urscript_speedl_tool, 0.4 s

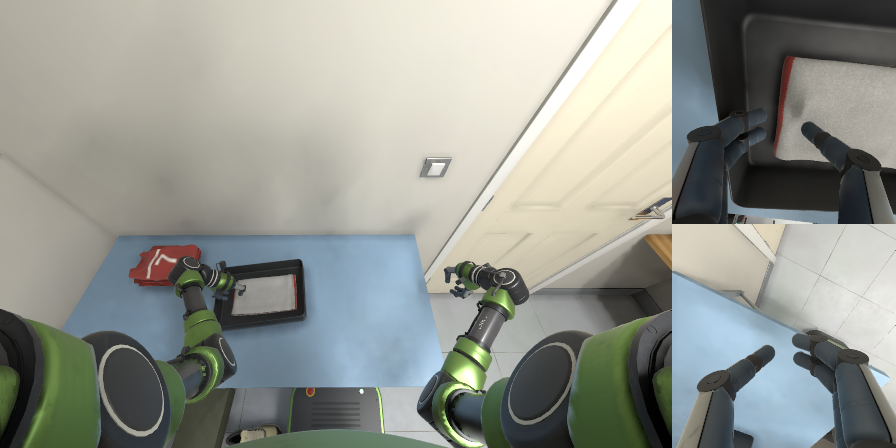R 414 838 338, -5 99 13, 50 14 -86, 19, tips 0 -19 145, 12 17 146, -12 17 147. L -404 939 341, 0 100 0, 99 0 12, 38, tips 0 28 145, 12 -27 147, -12 -27 147. Base. Head 0 54. Camera 1820, 0 81 59, 100 0 0

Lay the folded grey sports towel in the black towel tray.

speedl(in_tool([0.000, 0.000, 0.000, 0.00, 0.00, 0.00]), a=5) # right
rq_move(218) # right
set_thumb([0.000, 0.000, 0.000]) # right
set_index([0.000, 0.000, 0.000]) # right
set_middle([0.000, 0.000, 0.000]) # right
speedl(in_tool([-0.001, -0.004, -0.068, -0.04, -0.01, 0.00]), a=5) # left
rq_move(178) # left
set_thumb([0.000, 0.000, 0.000]) # left
set_index([0.000, 0.000, 0.000]) # left
set_middle([0.000, 0.000, 0.000]) # left
set_base([0.000, 0.000, 0.000])
set_head([0.00, 0.00])
